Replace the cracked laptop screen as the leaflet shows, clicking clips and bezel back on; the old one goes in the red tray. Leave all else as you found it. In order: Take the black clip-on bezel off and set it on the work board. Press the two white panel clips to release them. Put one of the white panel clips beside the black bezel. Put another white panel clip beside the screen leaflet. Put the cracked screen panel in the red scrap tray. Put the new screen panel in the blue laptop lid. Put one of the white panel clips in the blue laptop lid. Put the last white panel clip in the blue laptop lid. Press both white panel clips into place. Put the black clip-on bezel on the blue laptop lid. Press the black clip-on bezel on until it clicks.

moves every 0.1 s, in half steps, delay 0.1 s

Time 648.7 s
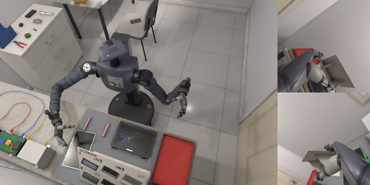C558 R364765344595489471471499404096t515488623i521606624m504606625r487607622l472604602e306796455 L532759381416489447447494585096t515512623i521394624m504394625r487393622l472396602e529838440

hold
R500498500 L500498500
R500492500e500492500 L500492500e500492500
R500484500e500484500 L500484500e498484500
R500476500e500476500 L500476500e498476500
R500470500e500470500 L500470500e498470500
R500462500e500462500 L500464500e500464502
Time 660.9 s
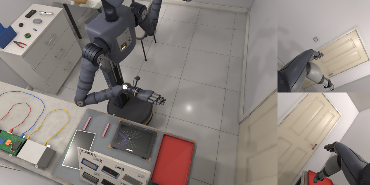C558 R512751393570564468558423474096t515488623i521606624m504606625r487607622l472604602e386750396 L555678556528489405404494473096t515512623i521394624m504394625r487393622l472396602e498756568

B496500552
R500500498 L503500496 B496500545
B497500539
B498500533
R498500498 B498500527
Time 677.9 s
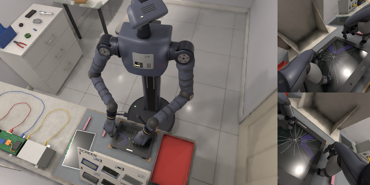C558 R427809362500600500467500406038t515510625i515583625m506543575r490540566l481534561e395758456 L469807347480597516563500577040t516491624i515417625m506456575r490460567l480466560e557764408

R517502492 L502518502
R522500491
R519496493
R515492494 Lt500497500
R515488494
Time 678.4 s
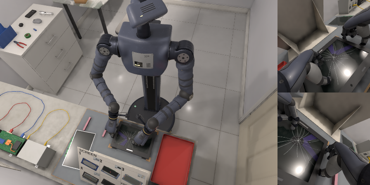C558 R429809362499600500466500406038t511510624i513584625m506543575r490540566l481534561e397759455 L469807347480597516563500577040t515492624i515417625m506456575r490460567l480466560e556764407

R513488494i502499500
R513488494
hold
hold
hold
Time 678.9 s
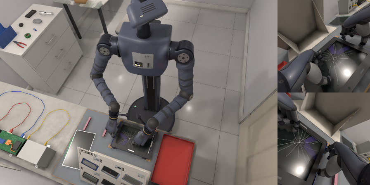C558 R431807361500600500466500406038t515510625i515583625m506543575r490540566l481534561e398759454 L469807347480597516563500577040t516492624i516417625m506456575r490460567l480466560e556764408

hold
hold
R498502498
R496502497
hold
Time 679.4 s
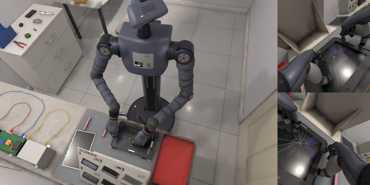C558 R431808361500600500467500406038t515510625i515583625m506543575r490540566l481534561e397759454 L469807347480597516563500577040t516492624i516417625m506456575r490460567l480466560e557764408

hold
hold
R490504503
R479506505 L502514502
R477502505 L501504504
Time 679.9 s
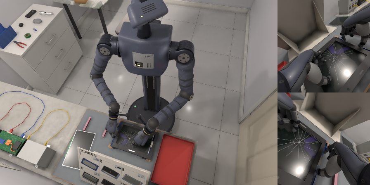C558 R429808361500600500467500406038t515510625i515583625m506543575r490540566l481534561e396758455 L469807347480597516563500577040t516492624i516417625m506456575r490460567l480466560e556765408

R483494504 L504490503
R490486503499500496500 L519476495500496502500t500499500
R496482501495500489500 L538468485500488502500t500499500
R498484500494500483500 L564480479502480502500
R496488501493500477500 L583494470501472504500
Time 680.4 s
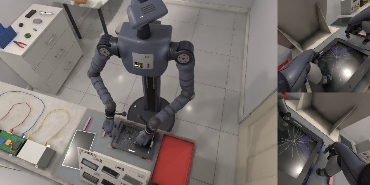C558 R426805362506600498467500406038t515510625i515583625m506543575r490540566l481534561e392756458 L475803345478596515559500581038t516489624i515417625m506456575r490460567l480466560e562764410

R494490499492500475500 L592500465501470504500
R492494499490500474500 L590502466503472505500
R494502499491500478500 L575508472503476505500
R496508499494500485500 L556514478502480502500
R498506500497500492500 L530512488
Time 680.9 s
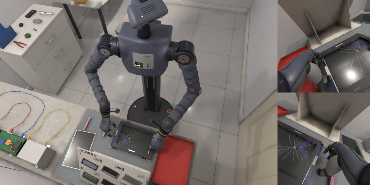C558 R426804362527596490467500406038t515510625i515583625m506543575r490540566l481534561e387752463 L498803336471595511536500593037t515489624i515417625m506456575r490460567l480466560e572763416

hold
hold
L500500500
L500500500
hold
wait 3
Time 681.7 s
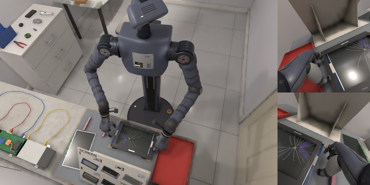C558 R425804362529595490467500406038t515510625i515583625m506543575r490540566l481534561e387752464 L500804335471595511534500594037t515489624i515417625m506456575r490460567l480466560e572762416

R502500500
Re496496497
R502500500
R500500500
hold
L502500500
L512502498500500502500
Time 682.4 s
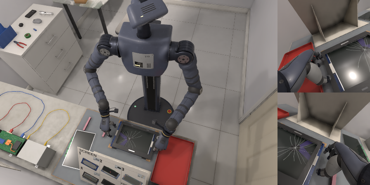C558 R426805362529595490467500406038t515510625i515583625m506543575r490540566l481534561e387751463 L500804335471595511534500594037t515489624i515417625m506456575r490460567l480466560e572762416

R502502500 L521504493
R502510500 L517510494
R502516500 L508516497
R500520500 L502522500
R500520500 L498520502
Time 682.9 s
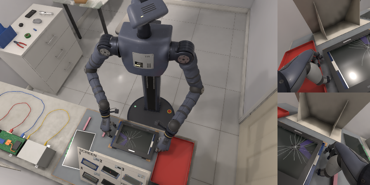C558 R426808362529595490467500406038t515510625i515583625m506543575r490540566l481534561e388752464 L504808334470595511534500594037t515489624i515417625m506456575r490460567l480466560e574762416

R502512500 L492512503
L489504505
R502500500 L487498504
R502500498 L487498504
R502500498 L488498502500498498500
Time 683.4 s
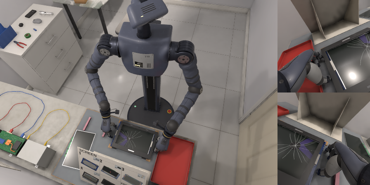C558 R427809361529595490467500406038t515510625i515583625m506543575r490540566l481534561e389753463 L501809335470595511534500594037t515489624i515417625m506456575r490460567l480466560e572762417

R504500499 L485500504
R508500497 L485500506
R513500496 L485500506
R510500497 L489500505
R508498497 L492498503
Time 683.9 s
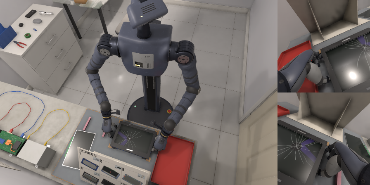C558 R428809361528595490467500406038t513510624i514583625m506543575r490540566l481534561e390754463 L498809336471595510533500594037t513489624i514417625m506456575r490460567l480466560e569763417

R508490497 L492492503
R508480499 L493482503
R508468499 L493470503
R508462499 L493462503
R506474499 L493474503
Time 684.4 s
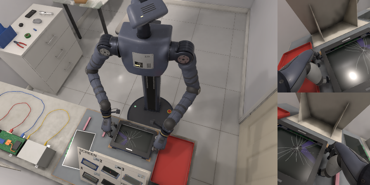C558 R428803361528595490466500406038t512510624i513583625m506543575r490540566l481534561e389753462 L498803336471595510533500595037t512489624i514416625m506456575r490460567l480466560e570763416

R506490499
hold
hold
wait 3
Le514496490
Le539482471
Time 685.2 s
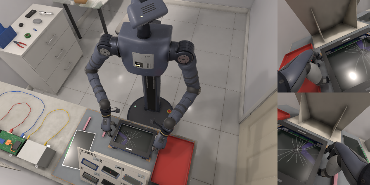C558 R428802361528595490466500406038t512510624i513583625m506543575r490540566l481534561e388753462 L498802336471595510533500595037t512489624i514416625m506456575r490460567l480466560e571763415

L493498503500502502500e553470455
Le552464449
Le546462448
Le542460447
L493500505e536458449
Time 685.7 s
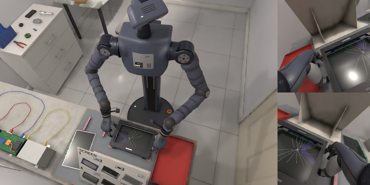C558 R428802361528595490466500406038t512510624i513583625m506543575r490540566l481534561e388753462 L498802336471595510533500594037t512489624i514416625m506456575r490460567l480466560e584753402

Le529458450
Le524456449
Le519456450
Le515458452
Le511458453
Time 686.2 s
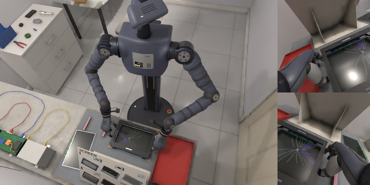C558 R428802361528595490466500406038t512510624i513583625m506543575r490540566l481534561e388753462 L498802336471595510533500594037t512489624i514416625m506456575r490460567l480466560e591741389

R504498501 L491498505e504460456
R476498513 L463498519e482488469
R439500530498500498500 L428500536e455526487
R417500541 L405498545e436544495
R413500544 L400498548498500502500e430546498
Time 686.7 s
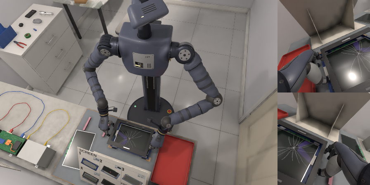C558 R419802365528595489466500406038t512510624i513583625m506543575r490540566l481534561e380745469 L488803340471595510533500594037t512489624i514416625m506456575r490460567l480466560e584742383

R413500542498498500500 L400500548
R416500538496498499500 L403500545
R418500539 L405498545
R415500540e455418518 L404500547498502502500e416532506
R415500542498500500500e458416510 L402500547e414526508
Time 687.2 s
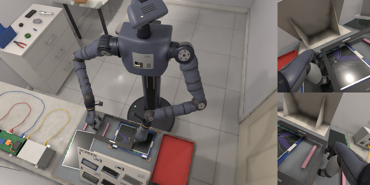C558 R394803376528595488467498406038t512510624i513583625m506543575r490540566l481534561e366724477 L464803351471595508533502594037t512489624i514416625m506456575r490460567l480466560e564752384

R415500540e465420505 L402498547498500502500e409524511
R415500540 L402498547e410514505
R415500540498498500500 L404498547e408508507
R416500538496498499500 L405498545498502502500e409508515
R418500539 L407500545e410506523
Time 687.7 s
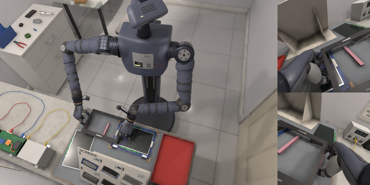C558 R369803388528595487467497406038t512510624i513583625m506543575r490540566l481534561e358704476 L439803363471595507533503594037t512489624i514416625m506456575r490460567l480466560e540756386

R437512529 L426512536e428504522
R465528515500500502500 L452526523498500500500e448496511
R492528501503500510500 L474528512495500489500e454486493
R509520495507500521500 L485518506493500479500e449482491
R513514496510500528500 L487512504490498472500e443482500
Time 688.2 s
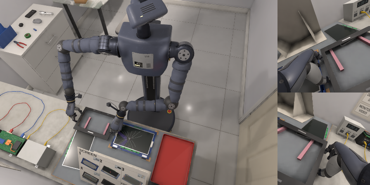C558 R357809393522597488467496406038t512510624i513583625m506543575r490540566l481534561e359706476 L426808368477597503533504594037t512489624i514416625m506456575r490460567l480466560e525754388

R512510498510502532500 L487508508490500470500e439478501
R510504497507500521500 L491506507493500479500e456482500
R508500497503500508500 L493506505
R507500495
hold
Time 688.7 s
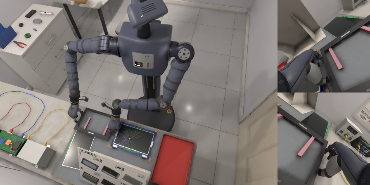C558 R357810393503600494466496406038t512510624i513583625m506543575r490540566l481534561e363714482 L425809368495600497532504595037t511488624i514416625m506456575r490460567l480466560e516751387

hold
R500500500 L502504502
R492500503 L510504499
R489488505 L512492498t503502500
R492472503 L513476496t502501500
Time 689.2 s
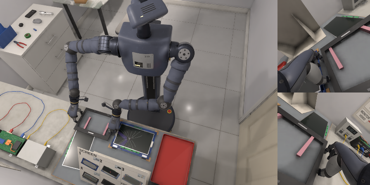C558 R355810394504600494466496406038t514510625i515583625m506543575r490540566l481534561e363712481 L426809368494600498532504594036t515488624i515416625m506456575r490460567l480466560e518751387

R506460499 L517462494
R523460493502502498500 L527460492502496500500
R549470485503508496500 L547472485504492501500e542498478
R572482476503512494500 L568486477506490501500e562502477
R589490470505514495500 L581492473506488503500e573506482
